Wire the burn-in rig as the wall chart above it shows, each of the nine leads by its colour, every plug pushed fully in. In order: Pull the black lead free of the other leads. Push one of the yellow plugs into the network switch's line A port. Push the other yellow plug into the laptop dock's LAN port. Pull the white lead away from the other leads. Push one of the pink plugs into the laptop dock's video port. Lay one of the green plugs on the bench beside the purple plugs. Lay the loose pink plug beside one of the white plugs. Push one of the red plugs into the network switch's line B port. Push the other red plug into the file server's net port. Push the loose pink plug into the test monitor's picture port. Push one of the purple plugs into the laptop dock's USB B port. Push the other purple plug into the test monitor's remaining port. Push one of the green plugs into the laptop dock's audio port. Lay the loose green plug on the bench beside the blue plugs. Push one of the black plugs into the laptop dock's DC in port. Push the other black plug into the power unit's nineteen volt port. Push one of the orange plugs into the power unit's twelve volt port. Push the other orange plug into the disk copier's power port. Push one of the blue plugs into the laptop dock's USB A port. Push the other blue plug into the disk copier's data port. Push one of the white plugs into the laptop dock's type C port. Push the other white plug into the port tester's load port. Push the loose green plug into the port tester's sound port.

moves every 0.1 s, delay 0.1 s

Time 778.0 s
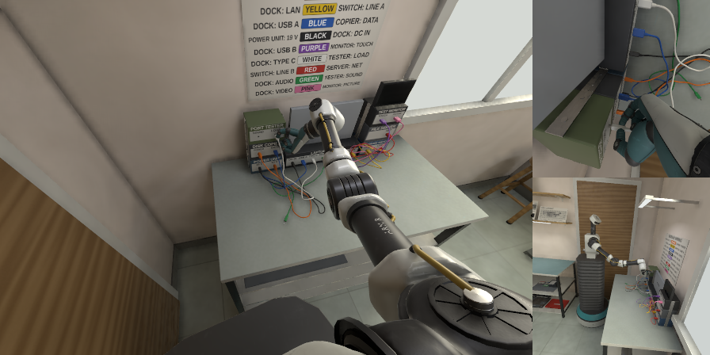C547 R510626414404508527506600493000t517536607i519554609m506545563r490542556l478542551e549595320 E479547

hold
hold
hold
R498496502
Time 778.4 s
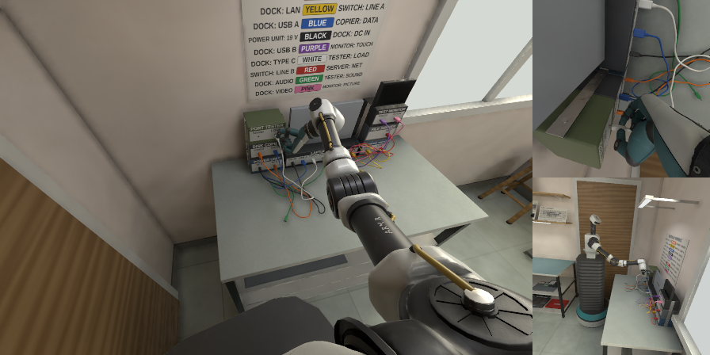C547 R510626414404508527506600493000t516536607i519554609m506545563r490542556l478542551e549595320 E479547

R498496503
R497495506500500500500
R496495508
R496495509
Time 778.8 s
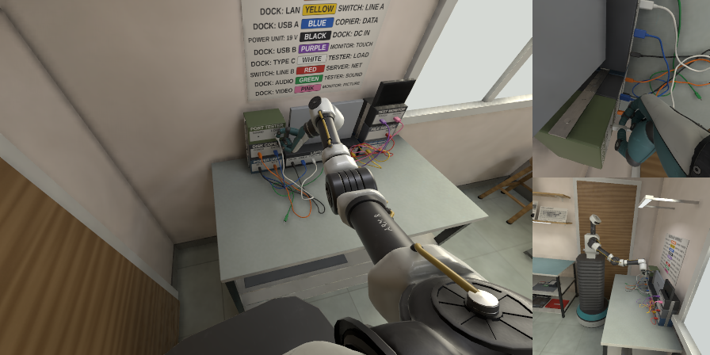C547 R510626415404508526506599492000t514537606i519554609m506545563r490542556l478542551e548593322 E479547

R496496509t507522486i505478483r500501500
hold
R497496504
hold
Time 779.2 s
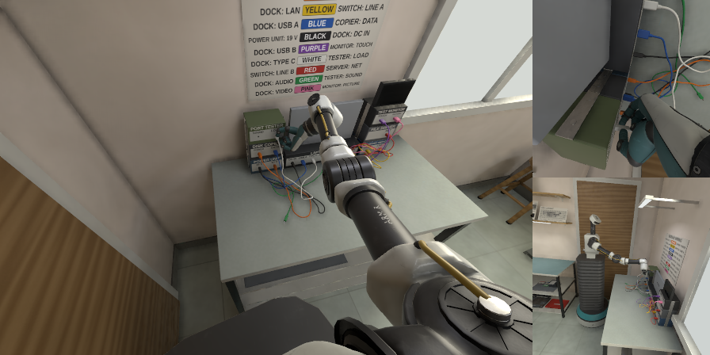C547 R510626417404508526506599492000t512537606i519555610m506545563r490543556l478542551e545586325 E479547

hold
R498497500500500500500t508519488i505480484m500500501r500500501l500500501
R499498496t507510494i503490491m500499505r500498503l501498502
R499498496t505499500i500502497m500500506r500499505l501498505
R499498496500500500500t505495502i500507499m500499509r500499505l501498507
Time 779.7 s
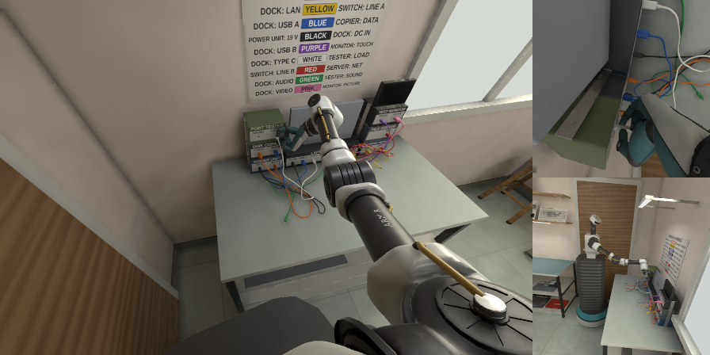C547 R510626416404508527506599492000t513537606i519555609m506544566r490542558l478540552e546589323 E479547

R500498496t504495502i499508500r500499504
R502498496t503495501i499506500m500500505r500500502
R506497497t501498500i500501500r500500502l500500502
R509496497t500500499r500500502
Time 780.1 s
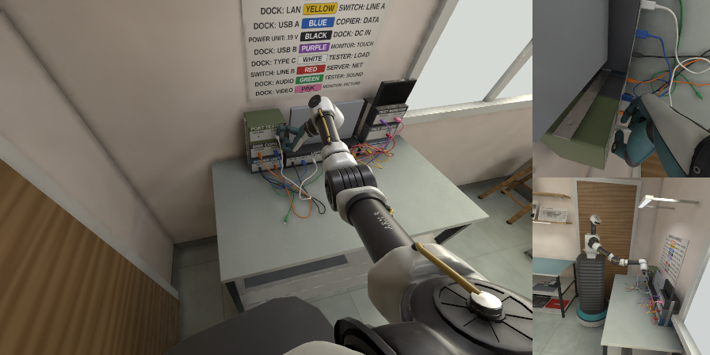C548 R511626416404508527506599491007t518531607i518563608m506543574r490541563l479539558e547591322 E479547

R513496496i500499500r500500502
R515495494501499500500t499499500i499501500r500500502
R513492488504495499500
R509489482508490499500t500499500i500501500r500499501
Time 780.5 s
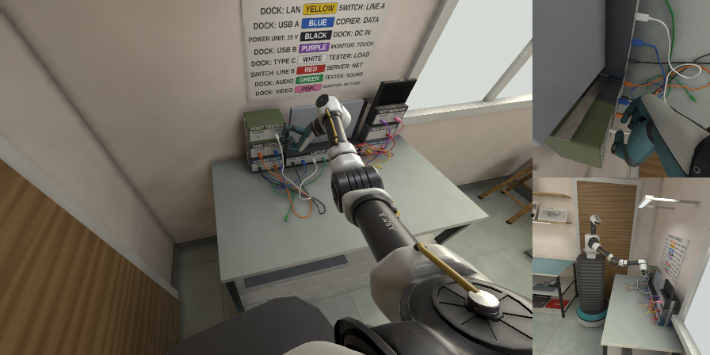C548 R516625414404508526506600492007t518531607i518563608m506544574r490541565l478539560e551592321 E479547

R510487474513485498500
R511487468517481496500
R513491467520480495500
R513495470522480496500
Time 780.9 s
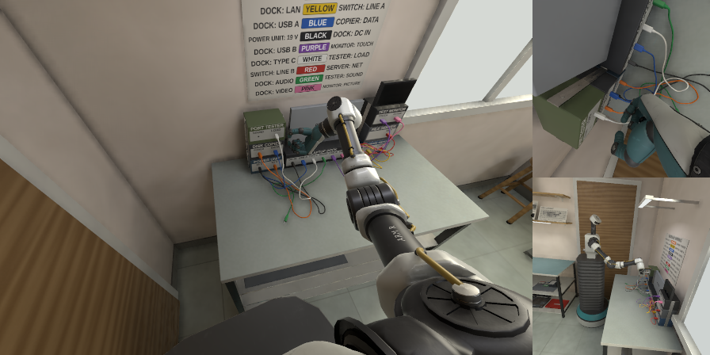C548 R521621403401510505511598515008t518530606i518563608m506544574r490540566l478539560e560599315 E479547

R513499475523480496500
R512501480524481495500
R511504484525482495500
R510505486525483495500
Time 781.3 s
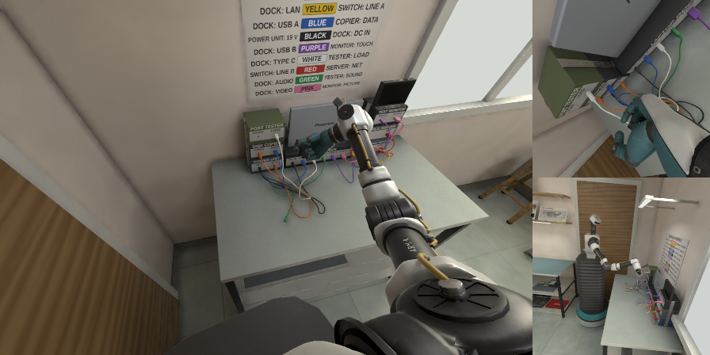C547 R526621392404520482508586550008t518530606i518563608m506544574r490540566l478539560e571604307 E479547

R510506488525483496500
R511507489526483496500
R510507489526484496500
R510507489526484495500
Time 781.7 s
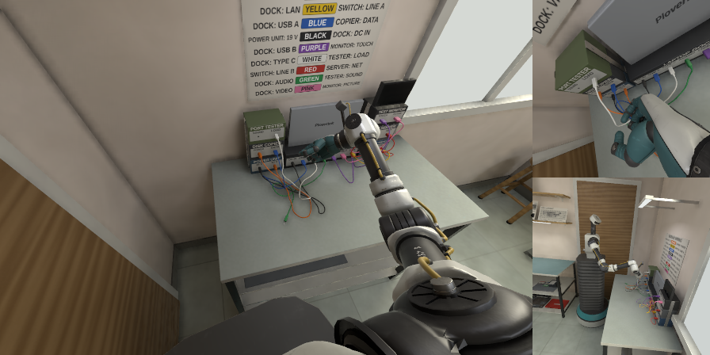C547 R531626387412535469497562579008t518530606i518563608m506544574r490540566l478539560e578605302 E479547

R510508489526484495500
R510508490525484495500
R509508490525484495500
R509507491524485495500
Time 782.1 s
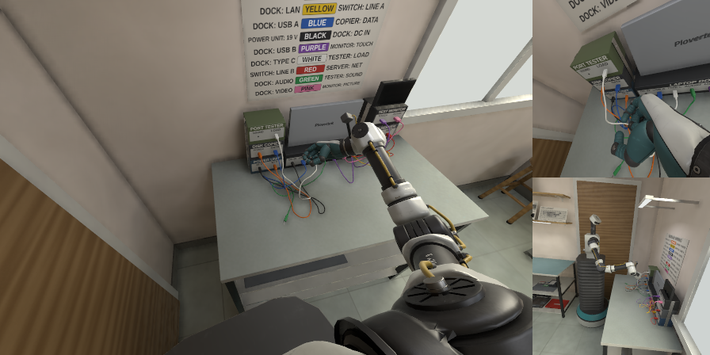C547 R536630384423554466480530593008t518530606i518563608m506544574r490540566l478539560e585605297 E479547

R508506492521487495500
R506504493517490496500
R503503494512493498500
R502502496508495499500
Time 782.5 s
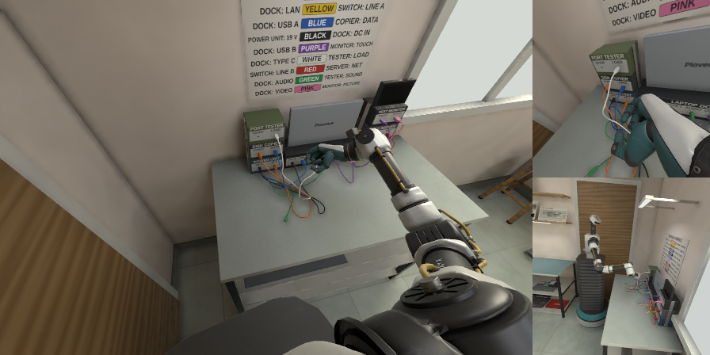C547 R540634381432568470464505593008t518530606i518563608m506544574r490540566l478539560e590604293 E479547

R501500497504497499500
hold
R499498499
hold
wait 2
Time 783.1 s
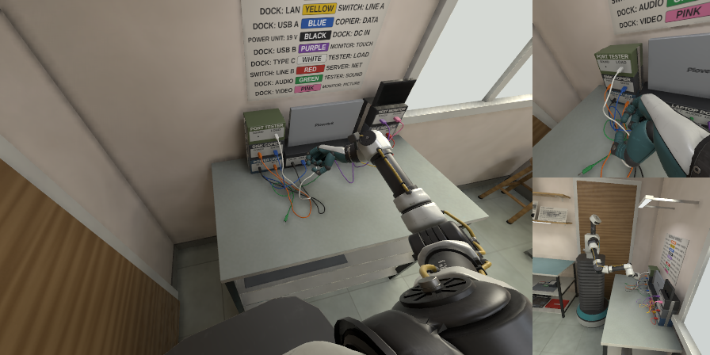C547 R540635380434570471461501592008t518530606i518563608m506544574r490540566l478539560e591604292 E479547

B497500505
B490501519
B481503537
B475503547
